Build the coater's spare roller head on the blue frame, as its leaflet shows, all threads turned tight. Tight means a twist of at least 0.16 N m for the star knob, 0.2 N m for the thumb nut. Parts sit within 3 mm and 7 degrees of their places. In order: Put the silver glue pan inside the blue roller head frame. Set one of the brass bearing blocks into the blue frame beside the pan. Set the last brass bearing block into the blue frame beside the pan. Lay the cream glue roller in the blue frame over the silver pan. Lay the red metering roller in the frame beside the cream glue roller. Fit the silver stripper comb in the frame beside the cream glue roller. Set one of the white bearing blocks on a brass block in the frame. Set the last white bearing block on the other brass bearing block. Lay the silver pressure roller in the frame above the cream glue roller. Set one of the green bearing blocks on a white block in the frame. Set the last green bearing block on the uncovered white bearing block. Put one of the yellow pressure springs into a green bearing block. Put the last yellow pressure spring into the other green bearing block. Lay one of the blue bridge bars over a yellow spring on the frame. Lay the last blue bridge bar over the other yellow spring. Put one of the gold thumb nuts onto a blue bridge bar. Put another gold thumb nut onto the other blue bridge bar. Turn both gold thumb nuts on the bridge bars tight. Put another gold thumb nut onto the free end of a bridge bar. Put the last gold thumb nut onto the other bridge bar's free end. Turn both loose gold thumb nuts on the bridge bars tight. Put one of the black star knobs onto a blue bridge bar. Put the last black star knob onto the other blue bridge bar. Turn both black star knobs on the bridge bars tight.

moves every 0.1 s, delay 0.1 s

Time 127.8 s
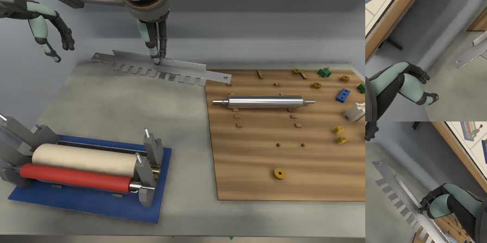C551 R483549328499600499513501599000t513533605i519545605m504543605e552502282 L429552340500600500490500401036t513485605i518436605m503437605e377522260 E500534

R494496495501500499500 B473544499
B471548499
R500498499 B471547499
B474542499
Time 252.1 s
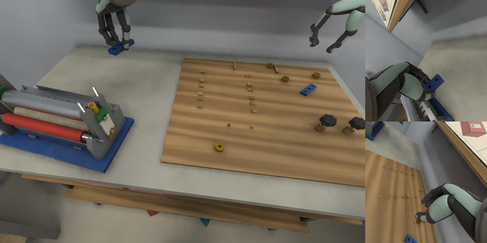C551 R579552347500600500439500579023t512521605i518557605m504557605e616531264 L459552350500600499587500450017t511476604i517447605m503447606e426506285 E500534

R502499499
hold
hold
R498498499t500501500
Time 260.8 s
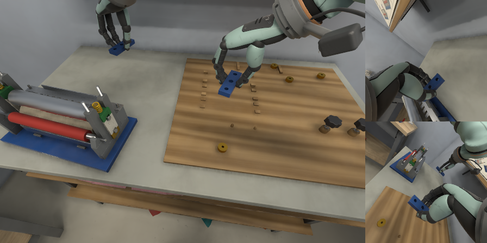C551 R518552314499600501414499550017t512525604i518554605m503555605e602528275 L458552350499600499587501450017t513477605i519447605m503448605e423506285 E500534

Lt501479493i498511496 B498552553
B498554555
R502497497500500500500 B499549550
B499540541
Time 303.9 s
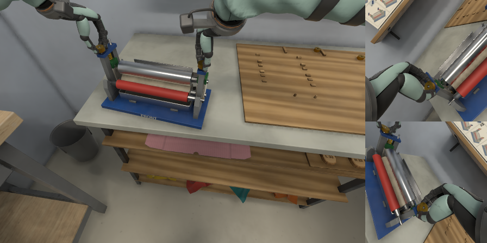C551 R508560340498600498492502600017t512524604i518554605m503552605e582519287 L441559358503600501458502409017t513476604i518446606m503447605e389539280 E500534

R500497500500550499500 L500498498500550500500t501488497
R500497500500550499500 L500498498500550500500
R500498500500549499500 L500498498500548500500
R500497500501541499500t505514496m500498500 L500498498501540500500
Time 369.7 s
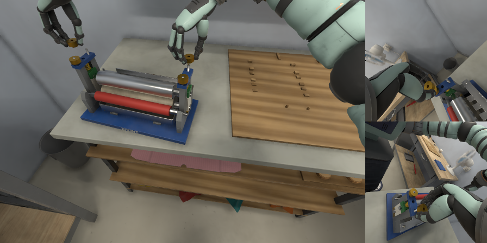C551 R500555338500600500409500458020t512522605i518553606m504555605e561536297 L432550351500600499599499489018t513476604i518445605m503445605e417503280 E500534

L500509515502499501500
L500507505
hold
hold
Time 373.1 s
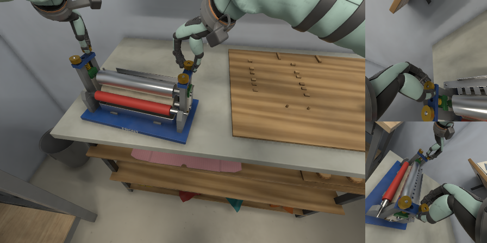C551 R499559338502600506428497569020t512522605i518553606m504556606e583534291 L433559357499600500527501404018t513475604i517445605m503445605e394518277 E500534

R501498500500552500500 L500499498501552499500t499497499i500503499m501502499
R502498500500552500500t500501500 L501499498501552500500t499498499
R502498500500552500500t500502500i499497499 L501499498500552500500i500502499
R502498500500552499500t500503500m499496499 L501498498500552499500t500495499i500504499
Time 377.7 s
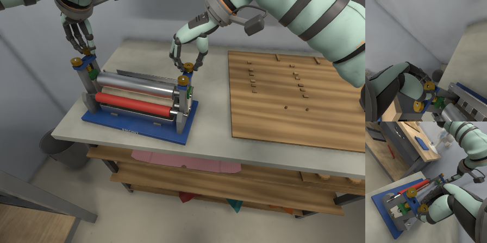C551 R500560338498600505400498509018t513523604i518552605m504554605e576542295 L433560358499600501582501443019t513476605i518445606m503445606e407518285 E500534

R499498499500548500500i500492497m500496498 L501498498500549499500t500490497i499509497m500506498
R499498499500549500500t501513496 L501498497500550500500t500489497i500510497
R500498500500550500500 L501498497500550500500
R500498500501550500500i499492498m500495498 L501498497500550499500
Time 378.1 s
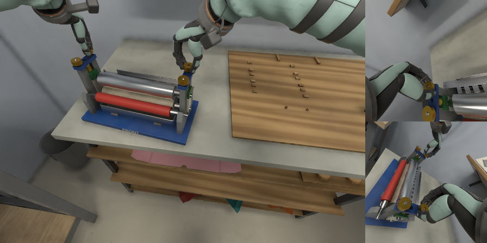C551 R499560338503600505432498574016t512525604i518552605m503555605e582532291 L433560358500600500521501402017t514475604i518446605m503446605e392527278 E500534

R501498499501550501500 L501498498500550499500
R501498500500550501500 L500497498500550500500
R501498500500550500500 L500498498500549500500
R502498499500550500500t501510497i499492497 L501498498500550499500
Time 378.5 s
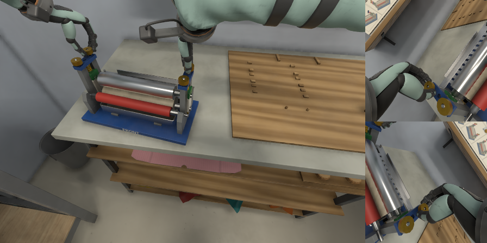C551 R499560339505600502502498600016t513525604i518553605m503555605e571518290 L433560358500600500448500415017t514475604i519446605m503446605e386535276 E500534

R502498499500550500500t501509498i499493498m500496499 L501498498499550499500
R502498498500549500500t500510497i499492497 L501498498499548500500
R502498498501541500500t500512496i499491497m500495498 L501497498500541500500
R501498497500530500500t500513496i499490497 L502497497500531500500t498489496e539500524
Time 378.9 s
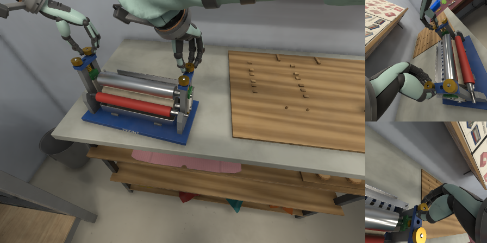C551 R500560339506600498569497573017t514525604i518553605m503555605e549506286 L433560358501600500404501471016t515475604i519446605m503446605e395539284 E500534

R501498497500516500500 L502498497500517500500
Rt499513496
R501498496
R501498496499500501500
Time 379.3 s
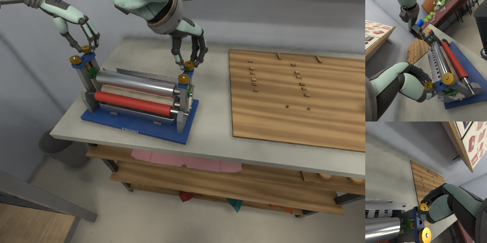C551 R500559339506600498582496557016t514525604i518553605m503554605e540505283 L433559357502600500400502492016t515475604i519447605m503446605e404539289 E500534

hold
hold
R501498496499498501500t499510498i500493498m501497499 L502497497499498501500t498492498i499507498m501504499
R501498496499494501500t500503499i500497499m500499499 L502497497499495501500t499497499i500502499m500501499
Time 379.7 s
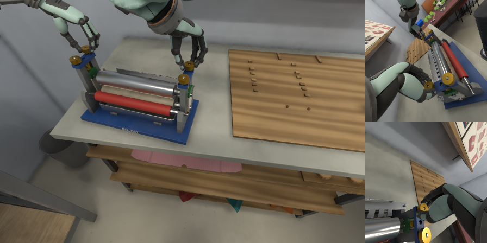C551 R500559339506600498582496557016t514525604i518553606m503554605e540505283 L433559357501600500400501492016t515475604i519447605m503446605e404539289 E500534

R501498496499485501500t500499500i500501500m500501500 L502497497500486500500t500501500i500499500m500499500e491510497
R500497496499475501500m500501500 L502496497500475500500t500501500i500499500
R500497497499463501500t499498500i499502500m500502500 L502496498500463500500t501501500i500498500m500498500
R500498497499453501500t499498500i500501500m500503500 L502496498500453500500t501502500i500497500m500498500
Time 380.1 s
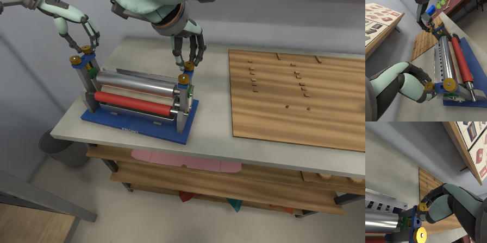C551 R500559338507600499563497578020t515523604i518556606m503556605e547505285 L433559357500600500407500464020t514477604i519445605m503444606e398542286 E500534

R500498497499449501500t499495500i500505499m500506500e552531514 L502497498500449500500t500505500i500494500m500494500
R501498498500448501500t499496500i500505499m500506500 L502498499500449499500t499505500i499495500m500495500
R502498498500449501500t498497500m500504500 L501498500500449499500t499503500
R502498498500449501500i500501500m501500500 L501498500500449499500t499501500
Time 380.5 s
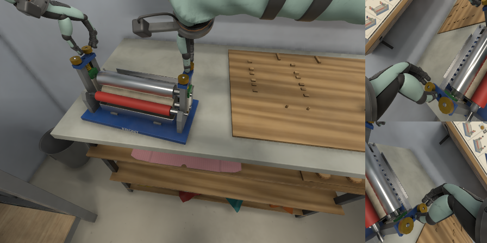C551 R499558338506600503490497599030t514519604i518561605m503562605e569516290 L433558357500600500459500409030t514482604i518440605m503439606e387539277 E500534

R502499498500448501500t499499500m500499500 L501498500500449500500t499500500
R502500499499448500500 L501498500500448500500
R502500499499449500500 L501498500500448500500
R501500499499449501500 L500499499500448500500
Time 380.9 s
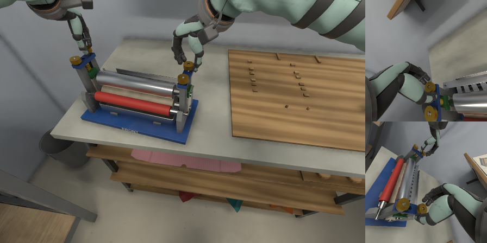C551 R500558338503600506422498563030t513518604i518561605m503561605e581531291 L433558358501600501535500406031t513482604i518439605m503439606e390531279 E500534

R501501499499449501500 L501500499500448501500
R501501499500450501500 L501500499500450501500e546476518
R501500498500458501500 L500499499500459501500
R500499498500469500500 L500497498500469500500
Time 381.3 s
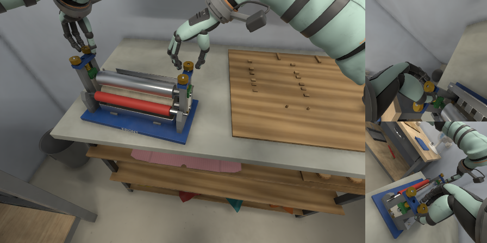C551 R500559338497600505400497493031t513518604i518561605m503561605e576541294 L433559358499600501590501456031t513482604i518439605m503439606e406521286 E500534

R499499498501483500500 L500498498500483500500
hold
L500498498500499500500
hold
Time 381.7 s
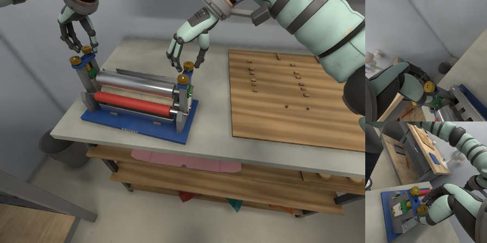C551 R500559338495600504404497471031t513518604i518561605m503561605e570542296 L433559358499600501597501476031t513482604i518439605m503439606e415518288 E500534

hold
Rt500503500i500497500m500498500 L501499498500501500500t500498500i500503500m500503500
R501498499500502500500t500505500i500492500m500492500 L501499498500503500500t500492500i500509500m500509500
R501498499500505500500i500490500m500490500 L500498498500506500500t500498500i500503500m500501500
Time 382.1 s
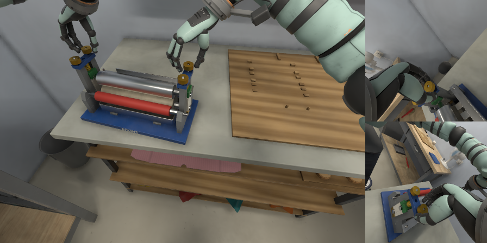C551 R500559338496600504404497472028t513519604i518560605m503560605e570542296 L433559358499600501597501476029t513481604i518440605m503440606e415518288 E500534

R500499498500510500500t500504500i500495500m500495500 L500498498500509500500t500494499i500504499m500502499
R500499498500519500500t500499500i500499500m500498500 L501498498500518500500t500492498i499505498m500502498
R500499498500529500500t501506499i500498499 L501498498500529500500t501488497i499508497m500504498
R500499498500538500500t502511497i500494498m501498499 L501498498500539500500t500492498i500506498
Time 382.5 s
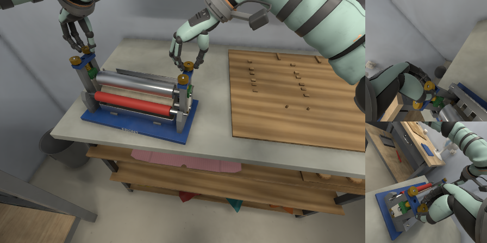C551 R500559338497600505400497495021t512521605i518554606m503554605e574542295 L433559358499600500589501455019t513475604i518444605m503444605e410519287 E500534

R500498498500546500500t502515496i499491497m501496498 L501498498500546499500t500492498i500507498m501503499
R499498499500549500500 L500498498500549499500t499491497i500507498m501504499
R499498499500549500500i499491498m500493498 L500498498501549500500
R500498499500550500500e489473498 L500498498501550500500
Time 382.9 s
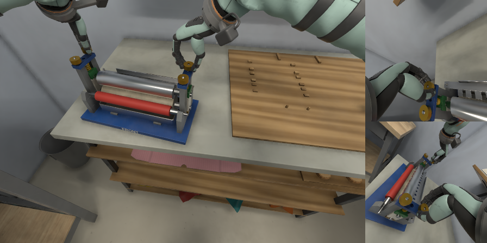C551 R499560338501600505420498560016t513525604i518553605m504555605e583535292 L433559358500600500539500408017t514474603i518445604m504444604e395528281 E500534

R500498500500550500500 L500498498500550499500m500504499
R500498500500550500500 L500498498500550499500
R501498499500550500500 L500498498500549499500
R501498499500550499500 L500498498500549500500
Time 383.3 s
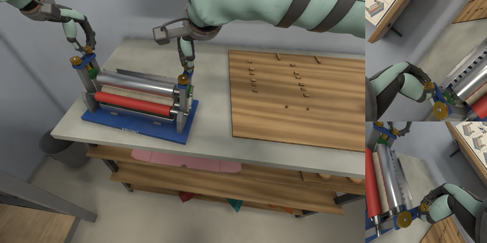C551 R499560338504600503483498599016t513525604i518553606m503555606e575521290 L433559357500600501465501406017t514474603i518445604m503445605e386536276 E500534

R502498499500550499500 L501498498500550500500
R502498498500550499500 L501498499499550499500
R502498498500549499500 L501498499499548499500
R501497498500541499500 L502498498500541500500
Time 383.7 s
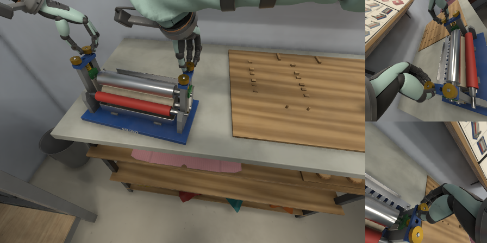C551 R500560339506600499556498583016t514525604i518553606m503554606e555508287 L433559357501600500410501456017t515474603i518445604m503445605e392541282 E500534

R501497497500530500500 L502498498500531500500
R501498497500516500500 L502498498500517500500t497491498
hold
hold
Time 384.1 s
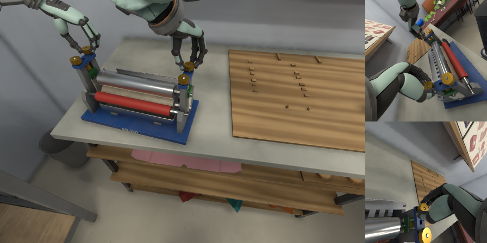C551 R500560339505600498582497557016t514525604i518553606m503554606e540505284 L432559357502600501400502492017t515474603i518445604m503445605e404539289 E500534

R500498496499500500500t499511497i499491497
hold
hold
R500497496499498500500t499508498i500493498m500496498 L503498497499498500500t497493498i500505499m500503499
R500497496499494500500t500503499i500498499m500498499 L503497497499495500500t499498500i500502500m500501500
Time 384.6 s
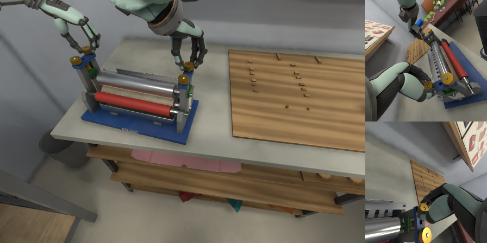C551 R500560339506600498582496557016t514525604i518553606m503554606e540505284 L432559357501600500400501492017t515475604i518445604m503445605e404539289 E500534

R500497496499485500500t500499500i500501500m500501500 L502497498499486500500t500501500i500499500m500499500
R501497496499475500500m500501500 L502497498500475500500i500498500m500498500
R501497496499463501500t499498500i500501500m500502500 L502496498500463500500t500501500i500497500m500498500
R500497497499453501500t499497500i500501500m500502500 L502496498500453500500t501502500i500497500m500498500
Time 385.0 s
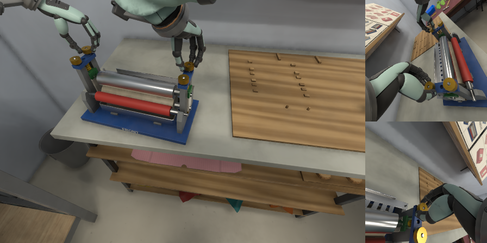C551 R500559339506600499562497578020t515523604i518556606m503556606e547505285 L433559357500600500407500464021t514477604i518444605m503443605e398541286 E500534

R500496498500449500500t499494500i500505499m500506499e552532514 L503497499500449500500t501502500i500497500m500497500
R501497498500449500500t499496500i499505499m500506499 L503497499500449499500i500499500m500498500
R502498498500449500500t499497500 L501497499500449499500t499503500m500498500
R502498498500449501500t499499500i500502500m500501500 L501498500500449499500i500499500
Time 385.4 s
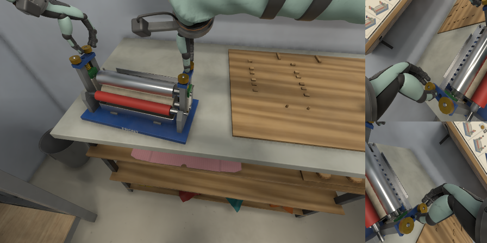C551 R499558338506600503490498599030t514519604i518561605m503561605e569516290 L433558357500600500458500409025t515479604i518441605m503441605e386538277 E500534

R502499499499449501500t499499500i500499500 L501498500500448500500t498503500m500499500
R502500499499448500500i500499500 L502498500500448500500
R502500499500448500500 L501499500500448500500
R502501499500449501500 L500500500500448500500
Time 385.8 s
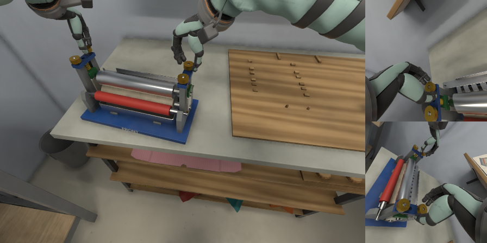C551 R499558338502600506422498563031t513518604i518561605m503562605e581531291 L433558358501600500535500406029t513481604i518440605m503440605e391530279 E500534

R501501499499449501500m500499500 L500500499500448501500
R501501499500450500500 L500499499500450501500
R501500499500458500500 L500499499500458501500
R500500499500469500500 L500498498500469501500
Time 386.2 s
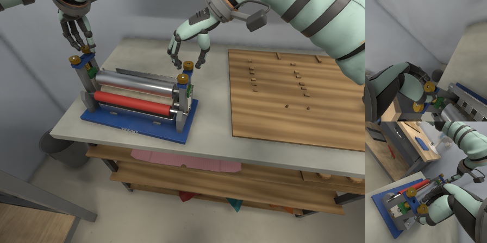C551 R500559338497600505400497493031t513518604i518561605m503561605e576541294 L432559358500600501590501456029t513482604i518440605m503440605e406521286 E500534

R500499498501483500500 L501497497500483500500
R500498498501494500500
R500498498
hold
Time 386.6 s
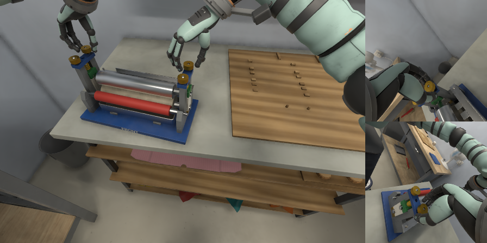C551 R500559338495600504404497471031t513518604i518561605m503561605e570542296 L433559358499600501597501477029t513482604i518440605m503440605e415518288 E500534

L500499499
hold
L500499499
L500499499
hold
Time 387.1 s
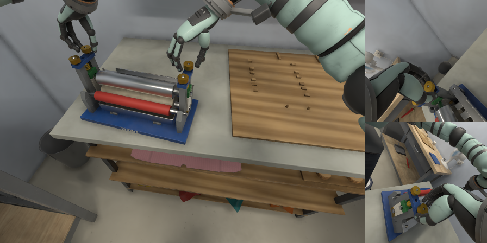C551 R500559338496600504404497471031t513518604i518561605m503561605e570542296 L433559358499600501597501477029t513482604i518440605m503440605e415518288 E500534

hold
R500499499500501500500t499505500i500494500m500495500 L501499498500501500500t500495500i500504500m500505500
R500499499500503500500t499510500i500489500m500490500 L501499498500502500500i500510500m500510500
R501499499500506500500t500503500i500498500m500499500 L500498498500505500500m500505500
R501498498500509500500t501507498i500496498m500499499 L500498499500510500500t499496500i499501500m500505500
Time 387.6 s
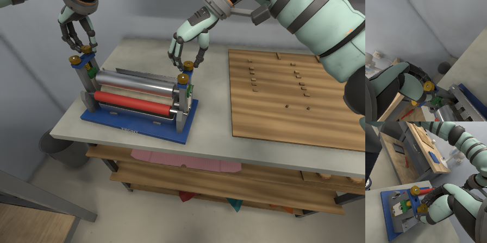C551 R500559338496600504403497474020t512522604i518555606m503555605e570542296 L433559358499600500597501474021t513478604i518444605m503445605e414518288 E500534

R500498498500518500500t501511496i500495497m501499498 L501498498500519500500t499500500i499500500m500501500
R500499499500529500500t501512497i500494498 L501498498500528500500t500495499i499504499m500502499
R499498498500539500500t502512497i500494498m500497499 L501499498500538500500t501490497i500508498m501504498
R498498498500546500500i499494499 L501499498500546500500t501492498
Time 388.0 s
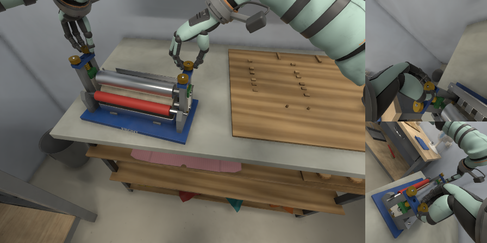C551 R500559338498600505400498509019t512524604i518555604m504555604e576541294 L433559358499600500582501443019t513477604i518445606m503445605e406521286 E500534

R498498499500549500500i499493499m500497500 L501498498500550499500
R499498499500549500500 L501498498500550499500t501492498i499508498
R499498499500549501500 L501498498500550500500t501490497i499509497m500505498
R499498500500550500500t503513497i500493498m500496499 L501498498500550500500t501489497
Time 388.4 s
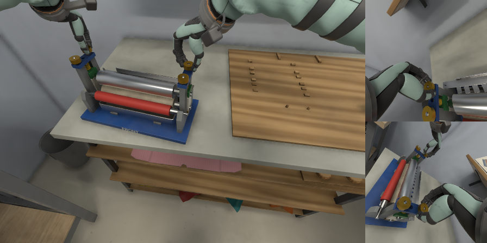C551 R500559338503600505433498574018t512524604i518554605m503555605e582532291 L433559358500600500521500402018t513476604i518446605m503445605e391530279 E500534

R500498500500550500500 L501498498500549500500
R501498500501550500500 L500498498501549500500
R502499500500550499500 L500498498501550500500
R501499500500550499500 L500498498500550500500
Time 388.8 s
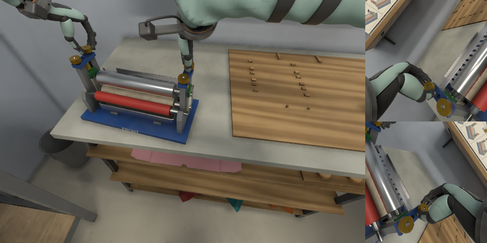C551 R499559338505600502502498600017t513525604i518553605m503555605e571517290 L433559357501600500448501414017t514476604i518446605m503446605e386538276 E500534

R502498500500550500500t501511497i499492498m500495498 L501498498500550500500
R502498499501549500500t501510497i499493498 L501498498500549501500
R502498499501541499500t500511497 L501498498501541501500
R502498498500529500500 L502498498501530500500t498490497
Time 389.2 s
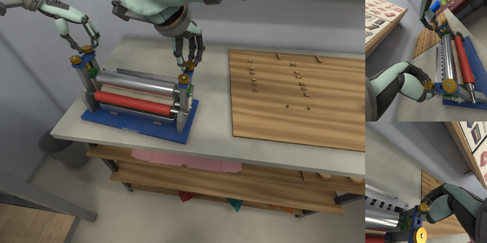C551 R500559339506600498569497572017t514525604i518553605m503555605e549506286 L433559357501600499404501472017t515475604i518445605m503446605e396541285 E500534

R501498498500516500500 L502497498500516501500
L502498497500505502500
R501498497
hold
